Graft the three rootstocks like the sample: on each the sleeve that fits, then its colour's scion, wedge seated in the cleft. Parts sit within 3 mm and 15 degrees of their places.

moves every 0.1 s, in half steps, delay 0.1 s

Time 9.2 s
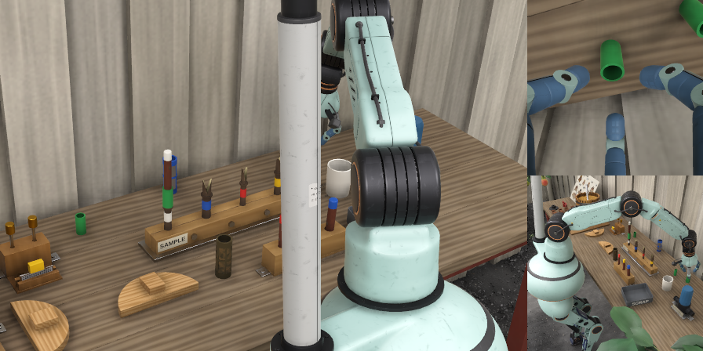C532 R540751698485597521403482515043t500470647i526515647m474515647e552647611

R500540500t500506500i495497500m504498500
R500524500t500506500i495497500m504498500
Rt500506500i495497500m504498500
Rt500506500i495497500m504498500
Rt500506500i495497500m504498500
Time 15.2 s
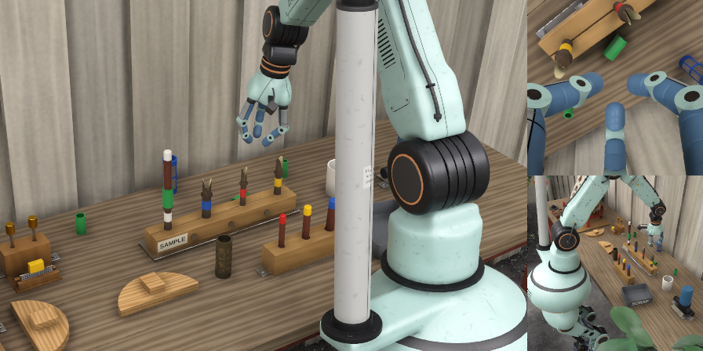C532 R510723645481598497419486557036t500473647i522514647m478513646e550605591

R504526530465550507500i502501500
R504528530463550504500
R502528529463548502500
R502530529463550499500t500501500i500499500
R503530526462548497500
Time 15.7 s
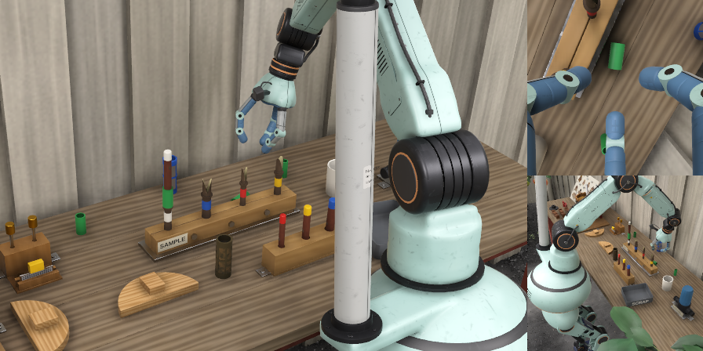C532 R510730653470592475455510589045t500469647i526516647m474515646e551620606

R502534522459546497500
R502536519458546492500
R501536517458544490500
R503538513457542488500
R502540509456540487500
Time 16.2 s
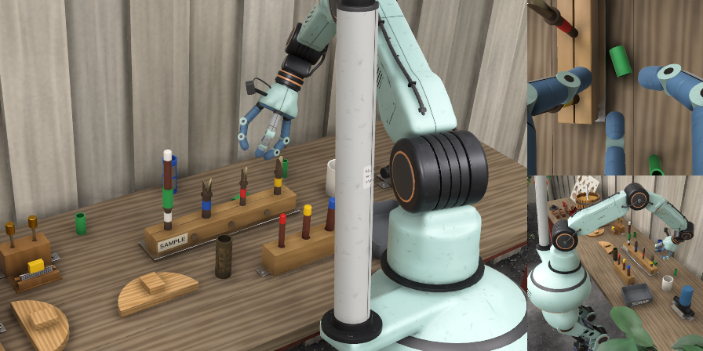C532 R510739658461580455497548588044t500470647i526515647m474515646e553641619

R501540507455540485500
R501540507455538485500
R501538504456534484500
R501534502462528484500
R500518500478516492500
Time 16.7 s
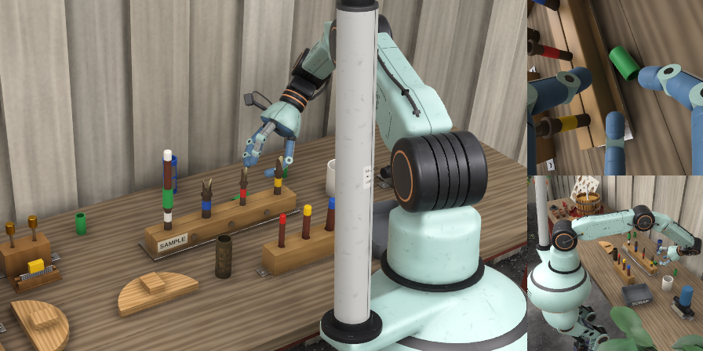C532 R510749659454564439532577556044t500470647i526515647m474515646e556666625

R502506499492506496500
R500500500
hold
R498500497501498502500t500504500i496498500m504498500
R487504487501490502500t500504499i495497498m504498499
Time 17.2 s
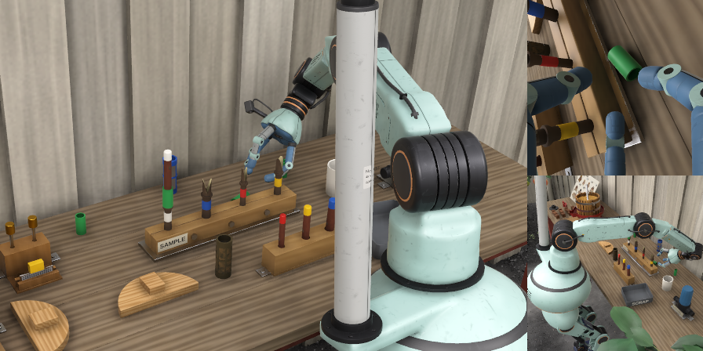C532 R510750659453561437537579549044t500470647i526515647m474515646e556668626

R473508476500482500500t500503500i496498500m503498500
R463514463500478500500t500504499i495497499m504498499
R460522460500478500500t500499500i501501500m499500500
R473526473500486500500t500504499i496498499m504497499
R490528490t500499501i501501501m499500501
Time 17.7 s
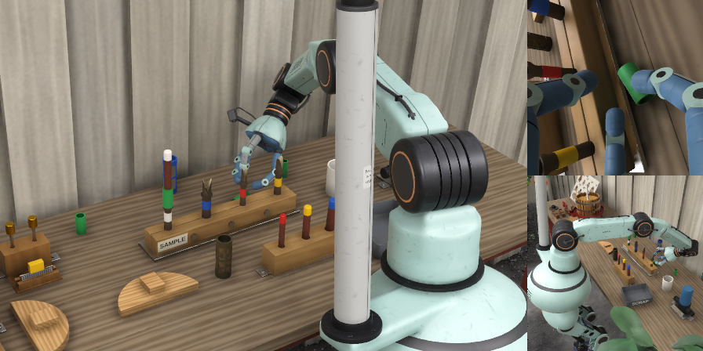C532 R503754651464561430528579555034t500474646i521512646m478513646e548673623

R499518498
Ri502501501
hold
hold
R500502500
R500506500
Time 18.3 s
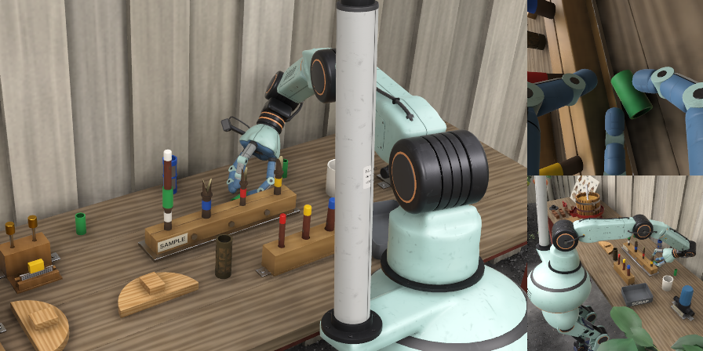C532 R502757650464561430528579555035t500474647i522513647m478512647e548675623

R500508500
R500510500
R500510500
R500510500
R498508501
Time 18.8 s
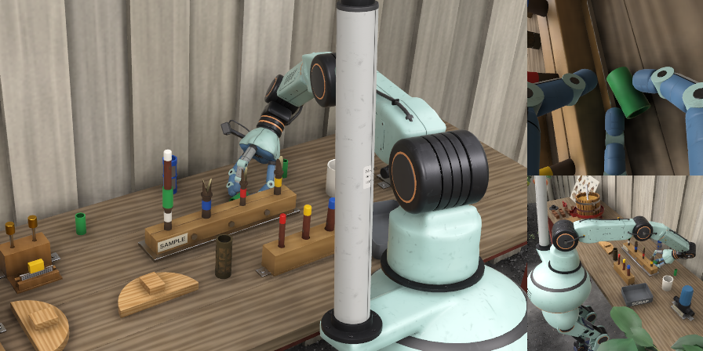C532 R502760650464561430528579555035t500474647i522513647m478512647e548678623

R496508501
R496508501
R497508502
R497508502
R498510501
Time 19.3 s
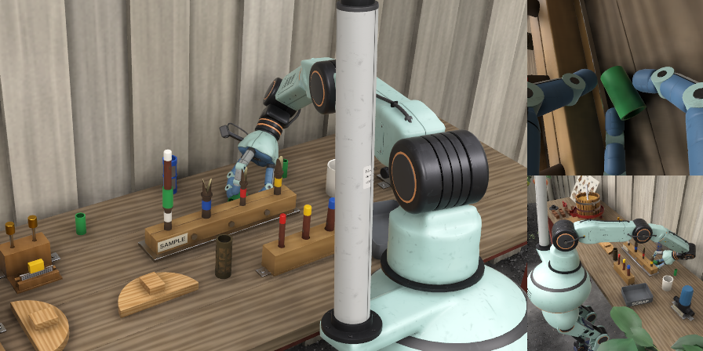C532 R501762651464561430527579555034t500474647i522512646m478512647e548682623

R500500500m500501500
Rm500503500
R499498498i501502500
Rm500501500
hold
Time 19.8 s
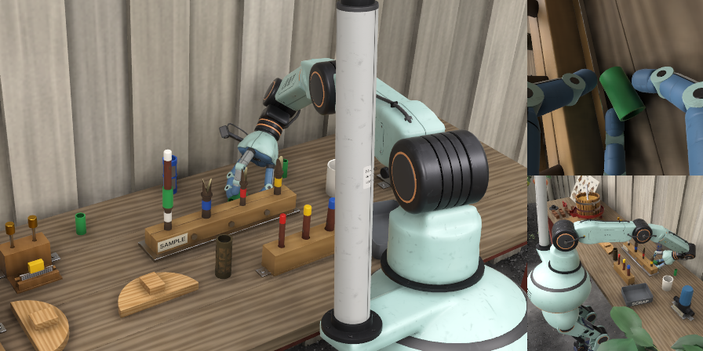C532 R501762651464561430528579555035t500474647i522513646m478513646e548681623

hold
R500502500t500505499i496498500m504498500
hold
R500502500t500504500m504498500
R500502500t500502499i497499499m503499499
R500502500t500505498i493496497m507496497
Rt500509496i488494494m512493494
